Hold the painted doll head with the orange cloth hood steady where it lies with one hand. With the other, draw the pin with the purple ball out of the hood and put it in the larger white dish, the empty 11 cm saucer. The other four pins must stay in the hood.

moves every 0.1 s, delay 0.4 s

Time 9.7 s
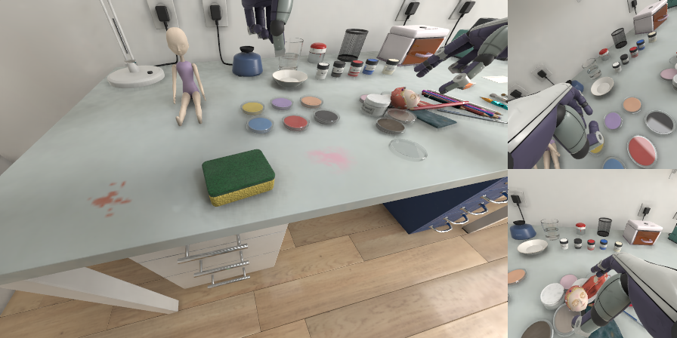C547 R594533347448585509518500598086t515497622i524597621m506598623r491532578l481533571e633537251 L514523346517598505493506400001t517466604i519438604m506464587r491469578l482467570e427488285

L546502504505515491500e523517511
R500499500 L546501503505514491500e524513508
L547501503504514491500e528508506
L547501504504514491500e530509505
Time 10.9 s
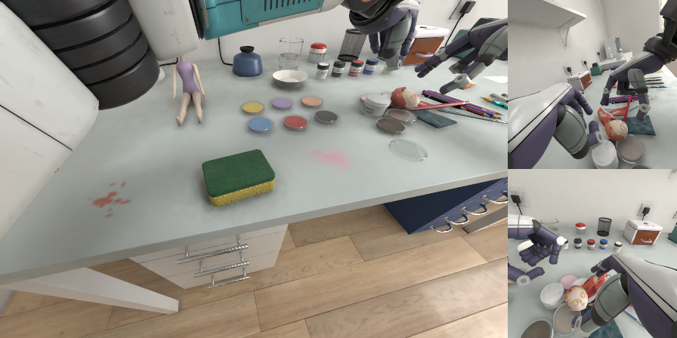C547 R594533347448585509518500598086t515497622i524597621m506598623r491532578l481533571e632537250 L575528350554584498443534425001t517466604i519438604m506464587r491469578l482467570e461507296

L501502499
hold
hold
hold
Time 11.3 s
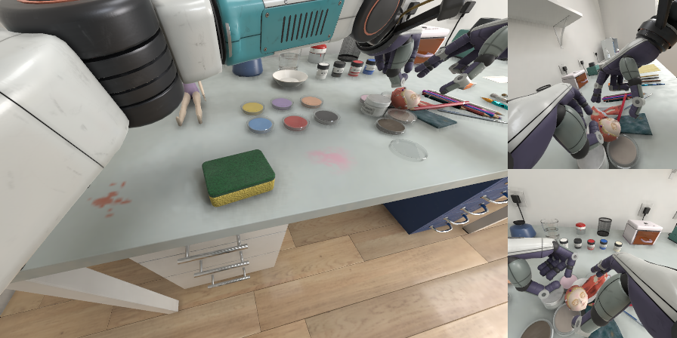C547 R594533347448585509518500598086t515497622i524597621m506598623r491532578l481533571e632537250 L581535349554584498443534425001t517466604i519438604m506464587r491469578l482467570e467513297

hold
hold
L499499500
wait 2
L500499499
hold
R498503500t500503500i500497501m501497500 L500500500
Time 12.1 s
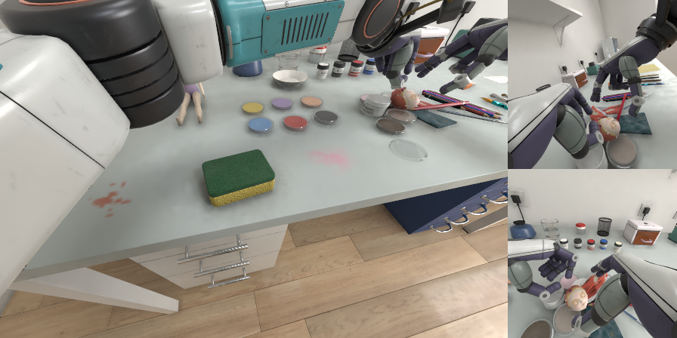C547 R594533347448585509518500598086t515497622i524597621m506598623r491532578l481533571e632537250 L580535349554584498443534425001t517466604i519438604m506464587r491469578l482467570e467513297

R494509500t500505500i500495501m501495500 L501501500
R491514501m500495500 L501503500
R490516501t500505500i500496501m500495500 L502505500
R490515501t500504500i500496501m500495500 L502505500
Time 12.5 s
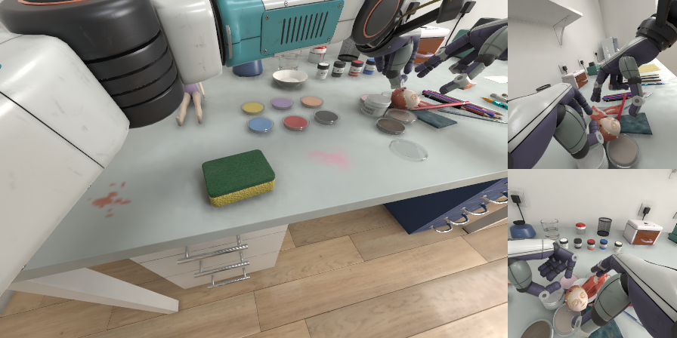C547 R594533347448585509518500598086t515497622i524597621m506598623r491532578l481533571e632537250 L580535349554584498443534425001t517466604i519438604m506464587r491469578l482467570e467513297

R492513501t500504500i500493501m500495500 L503505501
R494509501t500503500i500493501m500495500 L501504501
R496506501t500503500i500495500m500495500
R497503500t500503500i500497500m500495500
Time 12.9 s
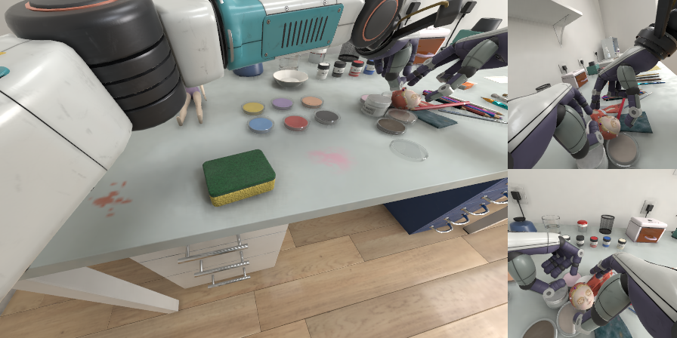C547 R591539347448585510518500598076t515502622i524592622m506593623r491532578l481533571e633539249 L581537350554584498443534425001t517466604i519438604m506464587r491469578l482467570e467514297

R498501500t500503500i500498500m500495500
Rt500503500i500496500m500495500
Rt500504500m500495500
Rt500504500m500495500 L500499500
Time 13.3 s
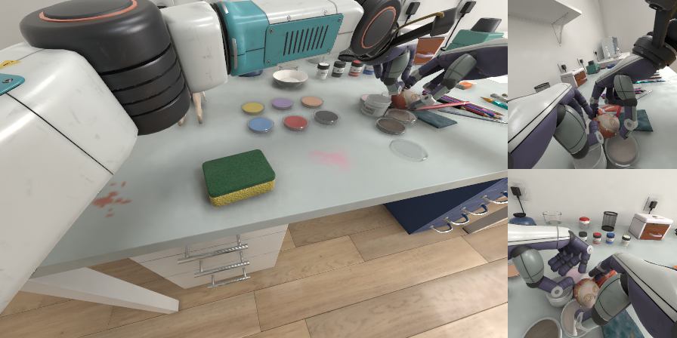C547 R588543348448585510518500598065t515506622i524585623m506587623r491532578l481533571e632540249 L581539350554584498443534425001t517466604i519438604m506464587r491469578l482467570e468515297

Rt500504500i500497500m500495500
Rt500504500i500497500m500495500
Rt500504500i500497500m500495500
Rt500504500i500496500m500495500
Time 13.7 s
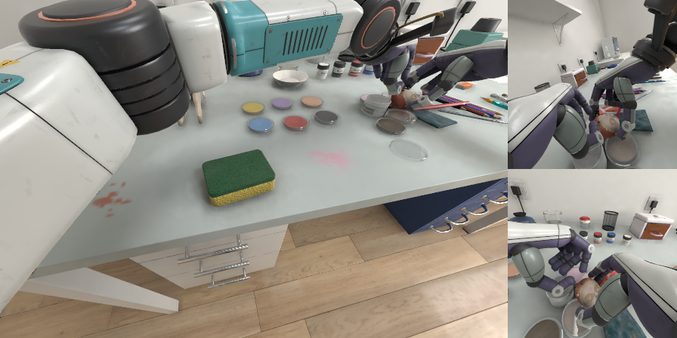C547 R587544348448585510518500598056t515510622i524581623m506581623r491532578l481533571e632540249 L581539350554584498443534425001t517466604i519438604m506464587r491469578l482467570e468515297

Rt500504500i500495500m500495500
Rt499499500i500497500m500499500
Rt500506499i500496500m500496499l501500499
Rt500514497i499492499m500493498r500499496l502499496
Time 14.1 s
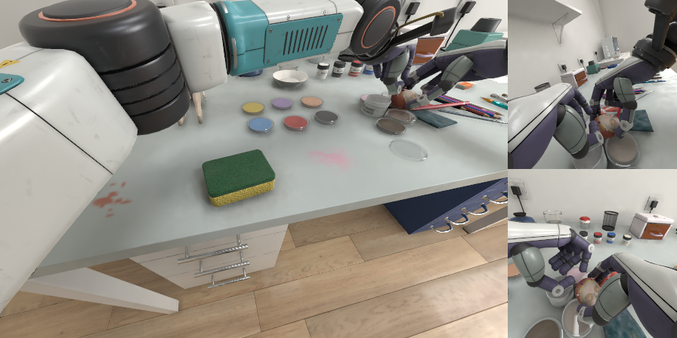C547 R587544348448585510518500598047t515514622i524578623m506575623r491532578l481533571e632539249 L581539350554584498443534425001t517466604i519438604m506464587r491469578l482467570e468515297

Rt501519496i499490498m500491497
Ri499490499r500499496l502499496
R500500500r500499496l502500496 L500500500
R499500500r500499496l502500496 L499499500
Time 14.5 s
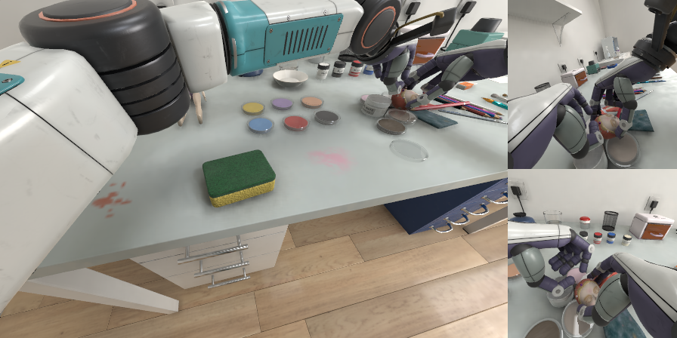C547 R587544348448585509518500598045t515514622i524575623m506573623r491532578l481533571e632539249 L581539350554584498443534425001t517466604i519438604m506464587r491469578l482467570e468515297

Rm499491498r500499496l501500496 L500501500
R499500500t501518497r500499496l501499496 L502504499
R500500500 L504507497
R501500499i499490498r500499496l501500496 L505508496
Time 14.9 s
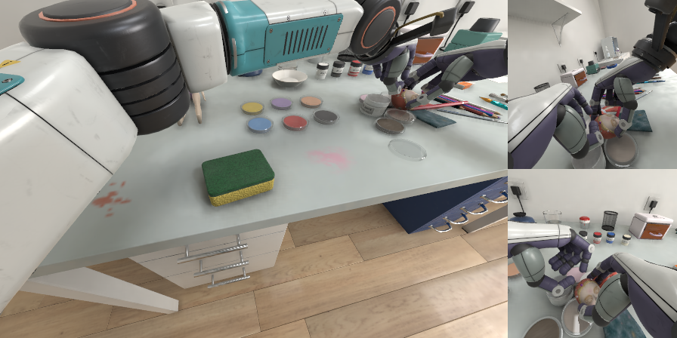C547 R587544348448585509518500598042t515516622i524574623m507572623r491530574l482531566e632539249 L581539350554584498444534425001t517466604i519438604m506464587r491469578l482467570e468515297

L505507497
Rt501519496m500490497r500500496 L504505499e503499499
Rr500500496l500500498 L502502500
R499500500
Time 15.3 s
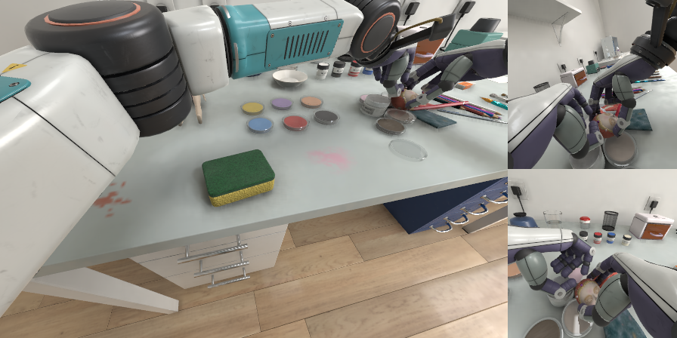C547 R587544348448585509518500598042t515516622i524574623m506571623r492529570l483531561e632539249 L582540350554584498443535425001t517466604i519438604m506464587r491469578l482467570e468516297

hold
Lt501501501
hold
L500500499
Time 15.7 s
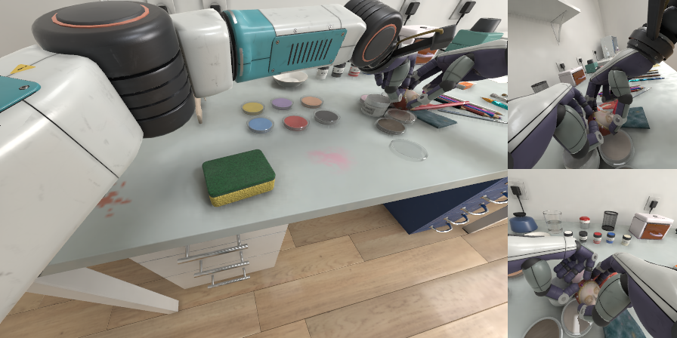C547 R588544348448585510518500598042t515516622i524574623m506571623r492529566l483531557e632540249 L584542349554584498444535425000t517466603i519438604m506464587r491469578l482467570e470516297

L500499498t501501502
hold
L501500499
R500500500
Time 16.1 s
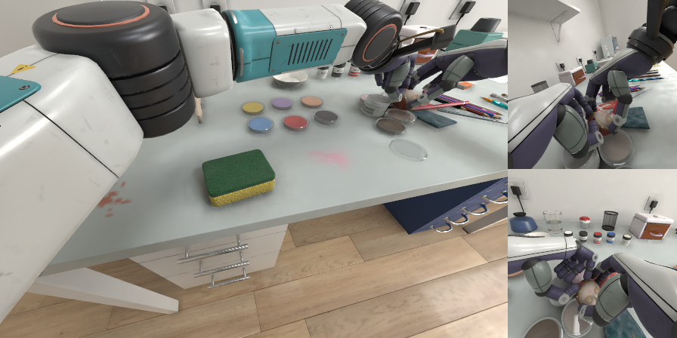C547 R587544348448585509518500598042t514516622i524573623m506571623r492529565l483531556e632539249 L584542349554584498443534425000t517466603i519438604m506464587r491469578l482467570e470516297

hold
hold
L501501499t500502502
R499500500 L501501500
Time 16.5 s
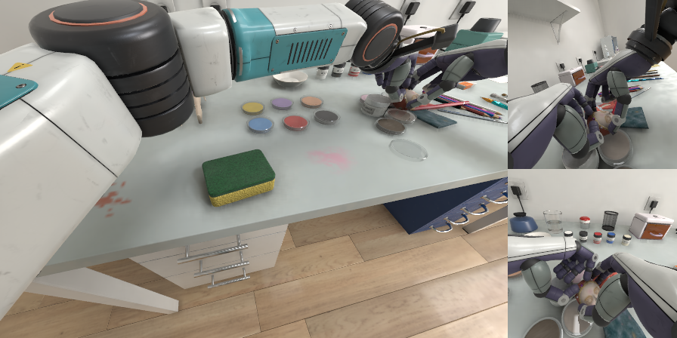C547 R587544348448585509518500598042t514516622i524573623m506571623r492529565l483531556e632539249 L584542349554584498443534425000t518466604i519438604m506464587r491469578l482467570e469515297

R500500499
hold
hold
R500500500 L501501500
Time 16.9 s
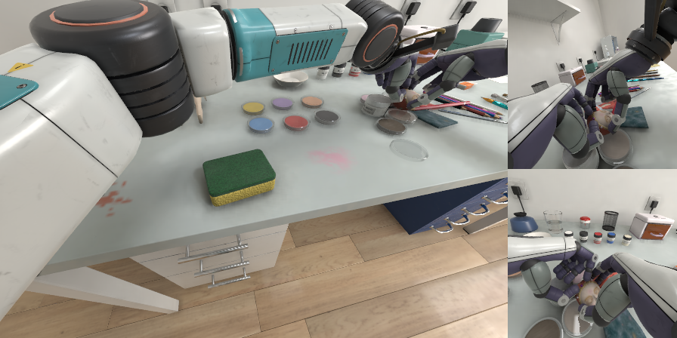C547 R588543348448585509518500598042t514515622i524573623m506571623r492529565l483531556e632540249 L584542349554584498443534425000t518466604i519438604m506464587r491469578l482467570e469515297

Lt500497501i500503500
R499500500 L500501500t500496500i500504499
Li500504499
Lt500497500i501504499
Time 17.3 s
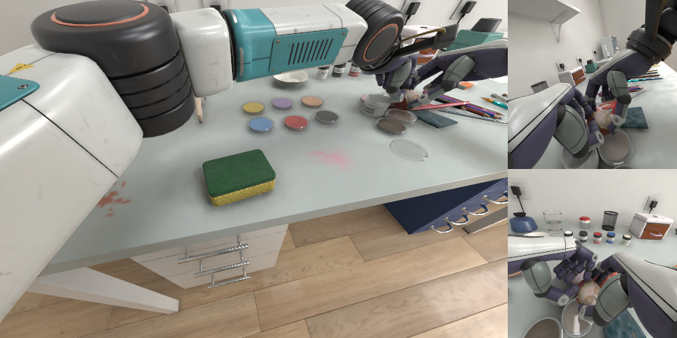C547 R588543348448585510518500598042t514515622i524573623m506571623r492529565l483531556e632540249 L584542349554584498443534425001t518466604i519438604m506464587r491469578l482467570e470516297

Lt500498501i500504499
Li500504499
Li500504499
Lt501500500i500502499m500500499r500500499l501500500
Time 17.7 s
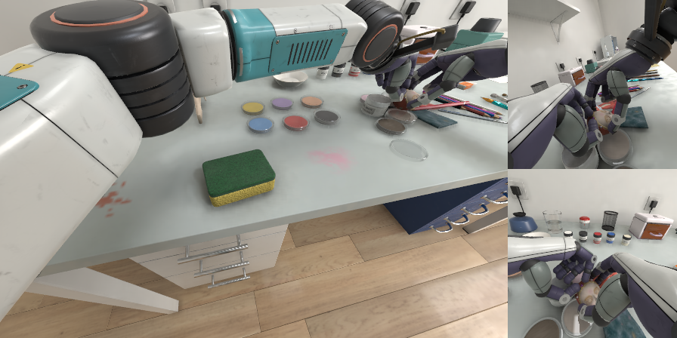C547 R588544348448585509518500598042t514515622i524573623m506571623r492529565l483531556e632540249 L584542349554584498443534425000t517463603i519441604m506464587r491469578l482467570e469516297

L501501500t501500499m500501497r500501497l501501498
Lt501497499i501503498m500502496r500501496l501501497
Lm500502496r500501496l501501497
Lt500497500m500501497r500501496
Lm500501498l501500499
